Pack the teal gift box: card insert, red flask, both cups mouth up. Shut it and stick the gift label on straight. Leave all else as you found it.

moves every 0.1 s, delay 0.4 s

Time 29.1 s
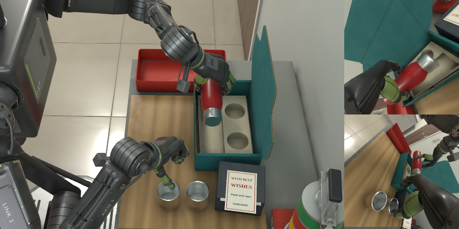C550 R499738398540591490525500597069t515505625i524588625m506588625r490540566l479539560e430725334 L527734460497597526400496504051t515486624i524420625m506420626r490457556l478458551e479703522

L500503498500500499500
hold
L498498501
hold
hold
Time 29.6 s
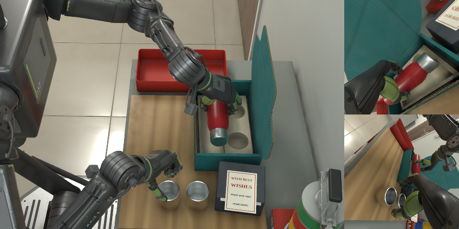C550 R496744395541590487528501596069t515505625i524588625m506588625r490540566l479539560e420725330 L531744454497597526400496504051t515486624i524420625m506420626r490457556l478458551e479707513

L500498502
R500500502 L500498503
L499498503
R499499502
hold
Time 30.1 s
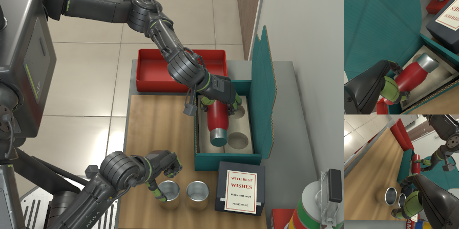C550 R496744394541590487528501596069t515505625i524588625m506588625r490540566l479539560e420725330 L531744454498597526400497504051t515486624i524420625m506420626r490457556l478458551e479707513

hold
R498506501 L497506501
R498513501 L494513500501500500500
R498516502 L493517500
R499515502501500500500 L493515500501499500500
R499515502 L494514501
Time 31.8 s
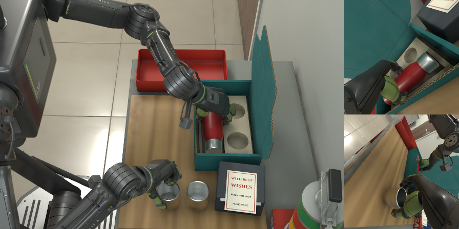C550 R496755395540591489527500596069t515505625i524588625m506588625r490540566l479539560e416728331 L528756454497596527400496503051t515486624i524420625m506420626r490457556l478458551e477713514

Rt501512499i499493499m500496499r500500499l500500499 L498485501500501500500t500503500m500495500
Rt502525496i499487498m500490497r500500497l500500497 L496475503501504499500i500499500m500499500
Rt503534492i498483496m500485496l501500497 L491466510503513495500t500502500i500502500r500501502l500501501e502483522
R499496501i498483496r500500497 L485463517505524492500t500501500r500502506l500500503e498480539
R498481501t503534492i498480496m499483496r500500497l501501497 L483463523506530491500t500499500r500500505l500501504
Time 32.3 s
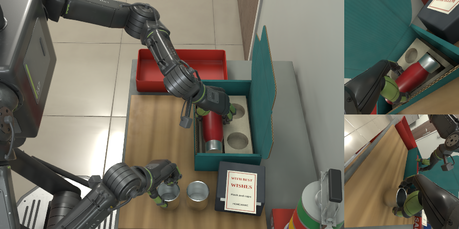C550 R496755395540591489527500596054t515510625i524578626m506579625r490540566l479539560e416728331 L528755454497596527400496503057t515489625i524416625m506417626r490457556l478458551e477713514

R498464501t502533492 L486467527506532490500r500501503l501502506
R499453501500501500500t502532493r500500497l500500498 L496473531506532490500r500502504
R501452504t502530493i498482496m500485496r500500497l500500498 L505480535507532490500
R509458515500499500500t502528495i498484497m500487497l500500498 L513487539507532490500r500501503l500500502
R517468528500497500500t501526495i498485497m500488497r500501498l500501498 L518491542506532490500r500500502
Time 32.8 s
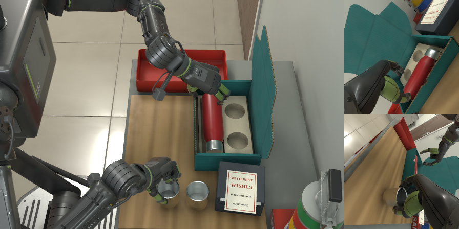C550 R495750395540591489527500596050t515513624i524578625m506577625r490540561l479540555e417727330 L523737462520593531408507539058t515490625i524417625m506417626r490458561l478459555e476705528

R524481538499496500500t501525496i499486498m500489497 L520493543506532491500r500499501
R527492542499495500500t501523496r499501498l500501499e547508538 L520493541506530491500r500499501e468476533
R524498538500496500500r499501499l500501499 L518493535504526492500l501500500e478475522
R518499530500497500500 L514494528503521493500
R516498525500497499500t502525495r500502499 L512494524504518493500
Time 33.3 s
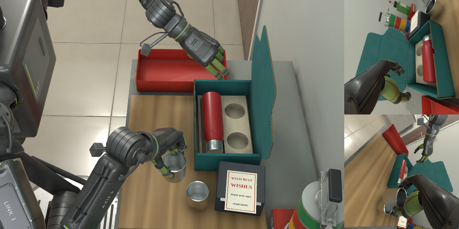C550 R501730403541591489526500597050t515512625i524577625m506577625r491541558l479540552e434722334 L530728480553583520449513585058t515490625i524417625m506417626r490461565l478461559e460697558

R516498525501497499500t502527495i498485497m500488497 L512495521504518494500
R518499528501497500500t502528495 L514496519504520494500e502513497
R520499530500496500500i498484497 L516497516505522493500e508523491
R522498533500496499500 L517498514505523492500e514524486
R525498539501496500500 L518498509505524492500e521519480
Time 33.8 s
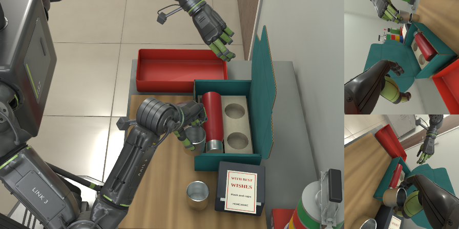C550 R513729421541591491519501598050t515512624i524577626m506577625r490543556l478541551e453724351 L539726497568574500490509599058t515490625i524417625m506417626r490460566l479461559e449688569

R528498544501495500500 L517498505504521493500
R530498545500494499500 L509498501502512496500
R529499545500495499500 L502498499501504498500
R527501543500495499500
R524507538501496499500
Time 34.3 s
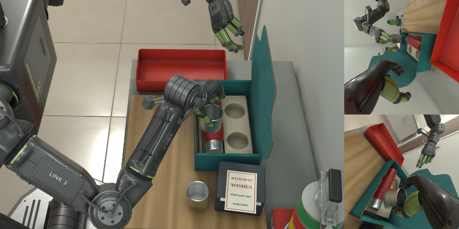C550 R526729440541591495512500599050t515512624i524577626m506577625r490543556l478541551e465722366 L549724503572565476531501595058t515490625i524417625m506417626r490460566l479461559e453697564

R518517527501497499500
R512525515
R507529507
R503526504
R500514501
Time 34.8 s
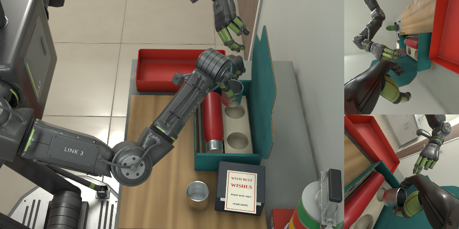C550 R542732463542591498503501600050t515512624i524577626m506577625r490543556l478541551e474713389 L551724504572564472537499593058t515490625i524417625m506417626r490460566l479461559e457698561

hold
R499498499
hold
hold
hold
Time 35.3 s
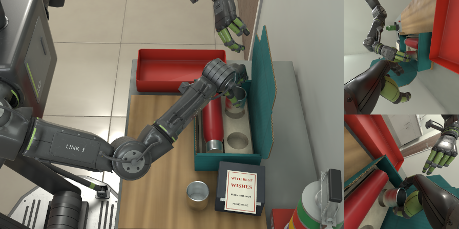C550 R545743467542591499502501600050t515512624i524577626m506577625r490543556l478541551e473716395 L551724503572564472537499593058t515490625i524417625m506417626r490460566l479461559e457698561

R498498498 L498498497
R498498497 L498498496
hold
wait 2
R500506499501499500500 Lt500504500i500495500m500496500
R502513500502499500500
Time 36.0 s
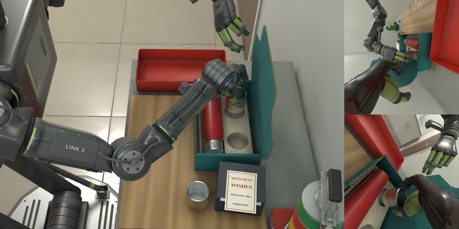C550 R545743466542591499502500600050t515512624i524577626m506577625r490543556l478541551e473717395 L551724503572564472537499593058t515490625i524417625m506417626r490460566l479461559e457698561

R501516500
R500514499501500500500
R499514499
R498514499
R498508499
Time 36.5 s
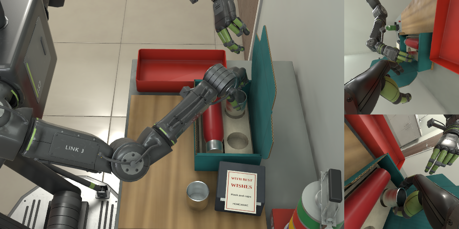C550 R546747466542591501502499600050t515512624i524577626m506577625r490543556l478541551e472718395 L551724503572564472537499593065t515493625i524413625m506413626r490460566l479461559e457698561

hold
hold
R499498499t502521497i498488498m500491498
R499497499t500507500i499496500m500497500
Rt500499500i500501500m500501500
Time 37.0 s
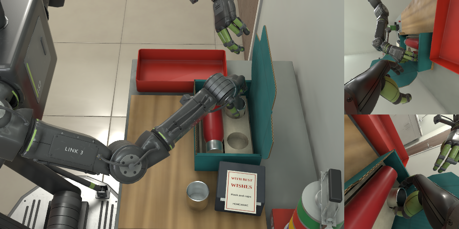C550 R546754467542591501501498600050t515512624i524577626m506577625r490543556l478541551e471721395 L551724503572564472537499593065t515493625i524413625m506413626r490460566l479461559e457698561

R499495499t500497500i500503500m500503500
R498486498501500499500t500496500i500505500m500505500
R497475497t500495500i500508500m500507500r500498504l500500503
R491466492501502499500t500499500i500505500r500499503l500499503
R484461486500503499500t500501500r500498506l501498506
R477460476500504500500t500502500r500499504l500499504
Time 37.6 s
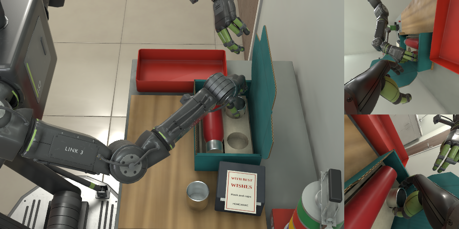C550 R546753467542591501501498600055t515509624i524579626m506579626r490543556l478541551e471721395 L551724503572564472537499593065t515493625i524413625m506413626r490460566l479461559e457698561

R475463467500505501500r500500504l500500503
R476478456500505501500r500500502l500500502
R478494448499505501500r500500502
R480504444499505501500r500500502
R481507444499505501500r500500502l501500501
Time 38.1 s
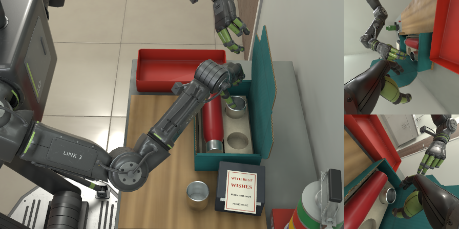C550 R540736461544590500505497600064t515507624i524585626m506586626r490541562l479540556e472719387 L551724503572564472537499593065t515493625i524413625m506413626r490460566l479461559e457698561

R481508444500504501500r500499501
R480508444500504501500
R481507444499505501500
R481507444499505500500
R481509445499504500500
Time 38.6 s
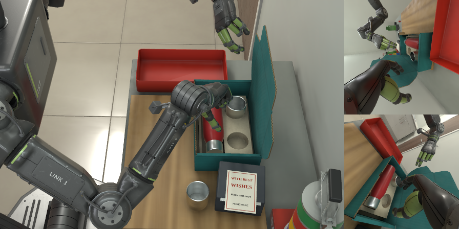C550 R529732434543590495515498599063t515508624i524585626m506586626r490541565l478540559e463723365 L551724503572564472537499593065t515493625i524413625m506413626r490460566l479461559e457698561

R482512449499504501500
R488519464499505501500
R493525480499504501500
R497518493
R499506498500501500500
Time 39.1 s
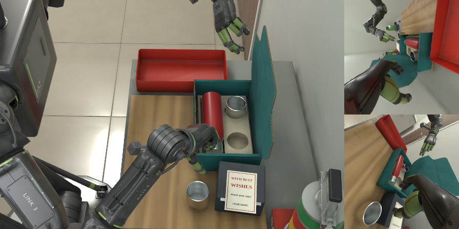C550 R518736405542590491522499597063t515508624i524585626m506586626r490540566l479540559e444725342 L551724503572564472537499593065t515493625i524413625m506413626r490460566l479461559e457698561

hold
hold
hold
hold
R499499501
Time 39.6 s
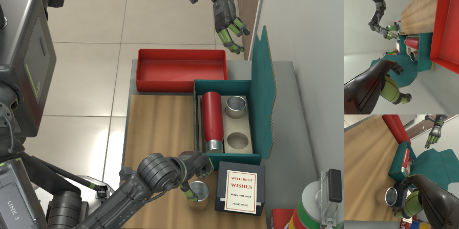C550 R515745394541591489528500596063t515508624i524585626m506586626r490540566l479540559e434726336 L551724503572564472537499593065t515493625i524413625m506413626r490460566l479461559e457698560

hold
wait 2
R499507500t500498500i500503500m500503500
R499514500
R499516500
R499515500
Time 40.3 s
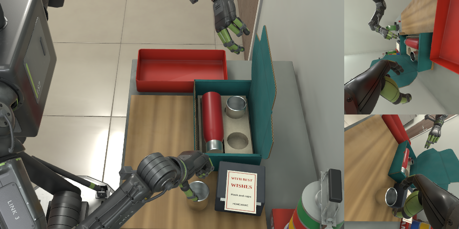C550 R515745394540591489528500596063t515508624i524585626m506586626r490540566l479540559e434726336 L551724503572564472537499593065t515493625i524413625m506413626r490460566l479461559e457698561

R499516501499500500500
R499515501
R499509500
hold
hold
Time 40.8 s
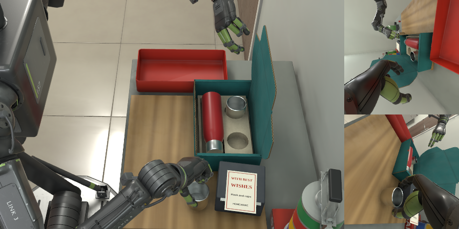C550 R515753394540591488528500596068t515506624i524588626m506589626r490540566l479540559e432728337 L551724503572564472537499593065t515493625i524413625m506413626r490460566l479461559e457698561

hold
Rt500512500i500490500m500488500
hold
Rt500511500i500490500m500489500
Rt501504499i500499499m500497499
Rt501517498i499493499m500492498r500501498l500500499
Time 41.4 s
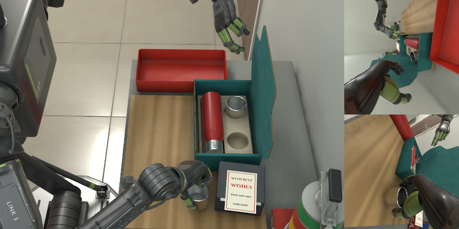C550 R515756394540591488528501596067t515506624i524588626m506588626r490540566l479540559e431729337 L551724503572564472537499593065t515493625i524413625m506413626r490460566l479461559e457698561

Rt502530494i498488498m500487496r500500497l500500497
Rt502533492i498485498m500484495r500500497
Rt502534491i499482497m500482495r500500497l501500498
Rr500500497l501501498
Rr500500497l500501498
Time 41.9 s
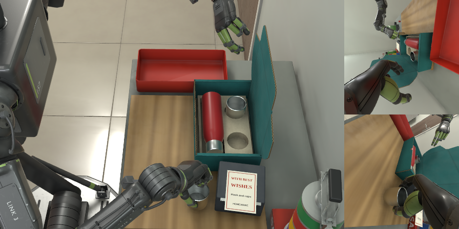C550 R515756394540591488528501596052t515513624i524581625m506580626r490540565l479540558e431729337 L551724503572564472537499593065t515493625i524413625m506413626r490460566l479461559e457698561

Rt502533492m499482495r500500497l500500498
Rt502531492i498484497m499483495r500501497l500500498
R499490500t502530493i498485498m499484496l500501498
R499474500t502528494i498486498m499485496r500501498l500501498
R499461500t502527494r499501498
R498455500i499487498l500501499e515489500
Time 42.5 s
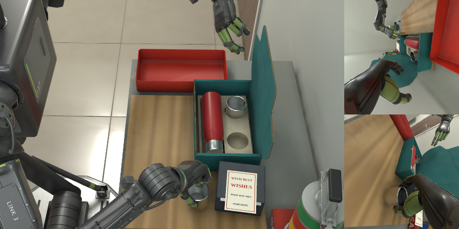C550 R515756394540591488528501596051t515514624i525580625m507579625r490540560l479540554e431729337 L551724503572564472537499593065t515493625i524413625m506413626r490460566l479461559e457698561

R501455504501500499500t502526495m500486497r499501499
R507458513501498500500r500502499
R515469525500496500500
R523484536500494500500t502527494m500486496
R527494542500492500500
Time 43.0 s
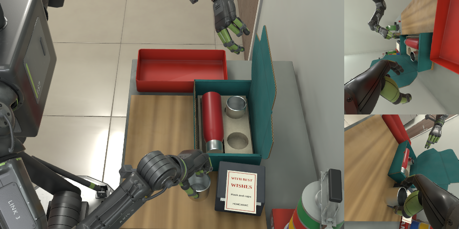C550 R515742394541591488528501596051t515514624i524580625m506579625r490542556l478542551e435725336 L551724503572564472537499593065t515493625i524413625m506413626r490460566l479461559e457698561

R528497543500491500500t502529494i498486498m500485496
R527497543500492499500t502530493i498485498
R526497543500492499500
R525500541500492499500
R524506537500493499500
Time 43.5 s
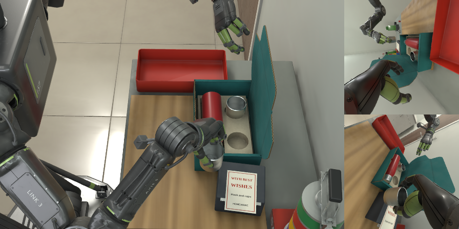C550 R525729409541591492519500598051t515514624i524580625m506579625r490543556l478542551e453721348 L551724503572564472537499593065t515493625i524413625m506413626r490460566l479461559e457698560

R519513529500495499500
R513521519501497499500
R507526510
R504527505
R502521502500500500500
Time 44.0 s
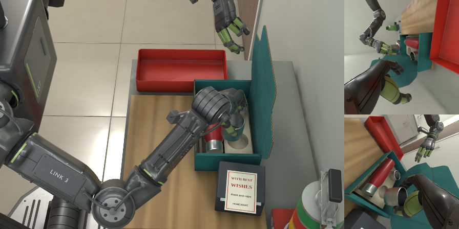C550 R540730432542591497505501600051t515514624i524580625m507579625r490543556l478542551e468717368 L551724503572564472537499593065t515493625i524413625m506413626r490460566l479461559e457698561

hold
R499501500
hold
hold
hold
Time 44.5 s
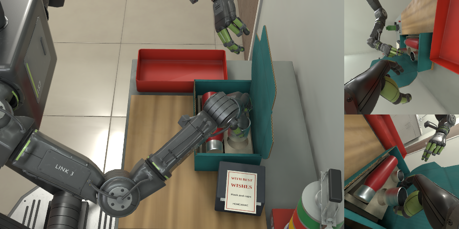C550 R545743438543591499502500600051t515514624i524580625m507579625r490543556l478542551e468720374 L551724503572564472537499593065t515493625i524413625m506413626r490460566l479461559e457698561

hold
R499498497
hold
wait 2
R499505499501500499500
R500511499501500498500
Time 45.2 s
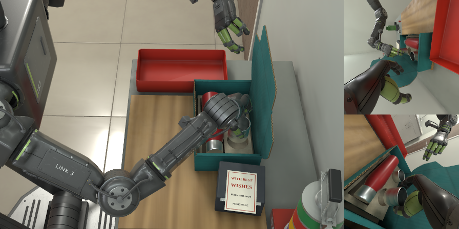C550 R545743438542591499502500600051t515514624i524580625m507579625r490543556l478542551e468720374 L551724503572564472537499593065t515493625i524413625m506413626r490460566l479461559e457698561

R501513498501500498500
R500512499
R499512499
R499511500500500499500
R499511499
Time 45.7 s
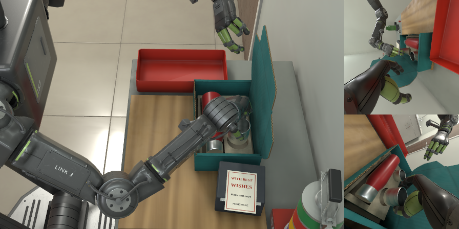C550 R545746438544590500502499600051t515514624i524580625m507579625r490543556l478542551e467722374 L551724503572564472537499593065t515493625i524413625m506413626r490460566l479461559e457698561

R499510499
R499506499
hold
hold
hold
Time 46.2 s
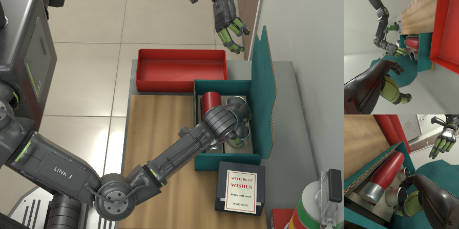C550 R545752438545589500502499600051t515514624i524580625m507579625r490543556l478542551e465725374 L551724503572564472537499593065t515493625i524413625m506413626r490460566l479461559e457698561

Rt501515498i500493499m500492498
R499497499t500499500i500499500m500499500
Rt500498500i500502500m500502500
R499494499t500497500i500504500m500504500
R498485498500499500500t500493500i500509500m500509500r500499502l500499501
R495473496500498499500i500507500r500496503l501498505
R487462489501495495500t500497500i500502500m500503500r500499505l500499503
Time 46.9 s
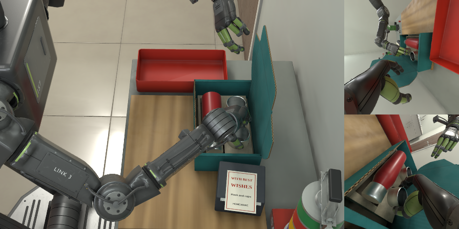C550 R545754438545589500502499600054t515511624i524580625m507580626r490543556l478542551e465726375 L551724503572564472537499593065t515493625i524413625m506413626r490460566l479461559e457698561

R480456480502492490500r500499503l501498505
R480456466502489487500r500501505
R486461455502487485500
R498473445502487485500r500501503l500500502
R511484442502488485500r500500502 L499499499
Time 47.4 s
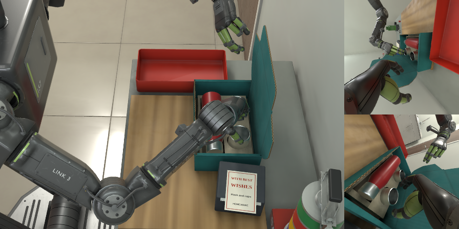C550 R542741436550587503497498600068t515505624i524588625m507588626r490541560l478541555e465723371 L551724503572564472537499593065t515493625i524413625m506413626r490460566l479461559e457698561

R523492455502489486500
R528496474502490489500r500499501
R520497489501494493500r500499501
hold
hold
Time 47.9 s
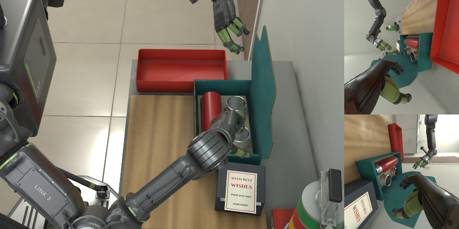C550 R542726411569570519474499597067t515506624i524587625m507587626r490541565l478539559e457721352 L551724503572564472537499593065t515493625i524413625m506413626r490460566l479461559e457698561

hold
hold
hold
R500500500
R500500500
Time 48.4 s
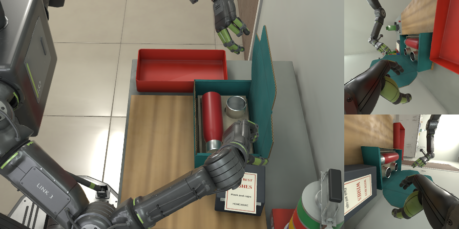C550 R549724407573564526467500594067t515506624i524587625m507587626r490540566l479539559e459719353 L551724503572564472537499593065t515493625i524413625m506413626r490460566l479461559e457698561

R499500500
hold
hold
hold
R509498502 L506499491
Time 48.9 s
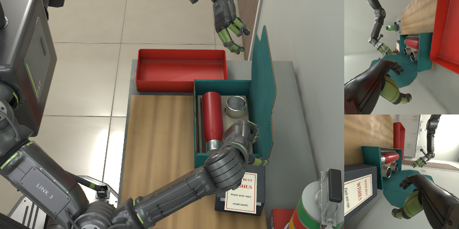C550 R549725407573564525467500594067t515506624i524587625m507587626r490540566l479539559e459719353 L551724503572564472537499593065t515493625i524413625m506413626r490460566l479461559e457698561

R518497505 L513500483499500500500
R516497509 L515500479
R509498512499500500500 L511500480
R502497513499502500500 L505499481
R497497514500505500500 L500498483500498500500
R493499512500514500500 L495497485500491500500
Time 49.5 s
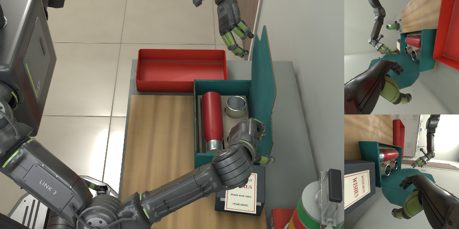C550 R554725408573564525467500594067t515506624i524587625m507587626r490540566l479539559e462717356 L554725498571564471537500593066t515493625i524413625m506413626r490460566l479461559e460698557

R490500510500522500500t500502500 L492498488500483500500e491494512
R490498509501523499500t501503500 L489499490499479500500e490487515
R491498509501520499500t501509501i499497500m499497500r500500499 L489499491499478500500t499495500e492485512
R491497509501514500500t501514501i499495500m499495499r500500497l501500497 L489497490499482500500i499502500m500502499
R488496511501503502500 L486496487499492501500t500489500i499504500m500504499r500500498l500500498
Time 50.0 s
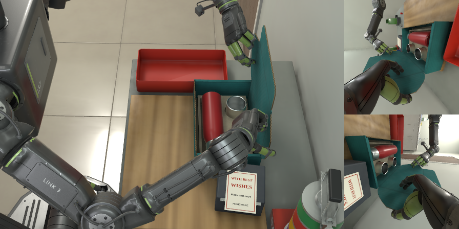C550 R555725414575565514481501598071t514502624i524587625m507587625r490540566l479539559e463718359 L556725490573564478529500596069t516497624i524413625m506413626r490460566l479461559e463699554

R484496513500491503500t500505500i500503500m500503500r500500501l500500501 L483495486500504502500t500486500i499506500m500505499r500500497
R482496512500483503500l500500502 L482496488501514503500t500494500i500498500m500498500r500500501l500500501
R484497509500479503500 L483497490501521503500t500497501m500496501r500500502
R486498507500478502500t500503500l500500501 L485498491501524502500
R489498505500481500500 L487498493500521501500
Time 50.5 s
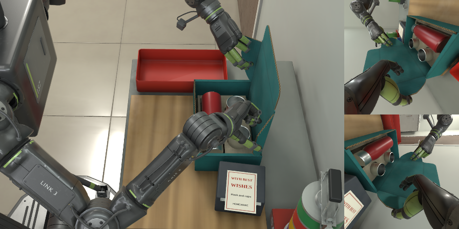C550 R550724418576565498503500600063t515505625i523583625m506582625r490540563l479539557e459722357 L551724486576565498502501600066t515497624i523416625m506416625r490460565l479461558e459692560

R493498503500489500500t499504500 L492498496500512500500t499496500
Rt499505500
Lt499495500
Lt498495500
Rt498505500
